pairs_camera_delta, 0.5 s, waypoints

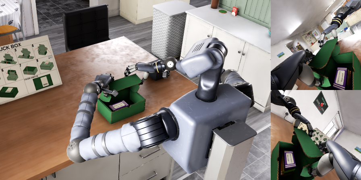R -14 -53 1860, -58 66 47, -81 -51 -29, 66, tips 15 6 124, 21 88 125, 4 87 125, -13 88 122, -28 90 109. L -134 -10 1784, 12 41 91, -25 89 -37, 67, tips 14 -6 124, 20 -88 125, 4 -88 125, -12 -88 121, -28 -90 109. Base. Camera 2129, 6 -82 -57

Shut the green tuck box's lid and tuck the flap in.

R: position x=+14 y=+36 z=-2 rotation rx=+13.0 ry=-8.3 rz=+5.3 grip=-1 thumb thumb_x=+1 thumb_y=+0 thumb_z=+0 index index_x=+0 index_y=+0 index_z=+0 middle middle_x=+0 middle_y=+0 middle_z=+0 ring ring_x=+0 ring_y=+0 ring_z=+0 little little_x=+0 little_y=+0 little_z=+0 | L: position x=+14 y=+39 z=-2 rotation rx=+12.3 ry=-1.0 rz=+10.4 grip=-1 thumb thumb_x=+2 thumb_y=-2 thumb_z=+0 index index_x=+0 index_y=+1 index_z=+0 middle middle_x=+0 middle_y=+0 middle_z=+0 ring ring_x=+0 ring_y=+0 ring_z=+0 little little_x=+0 little_y=+0 little_z=+0 | base forward=+0 left=+0 turn_left=+0.0
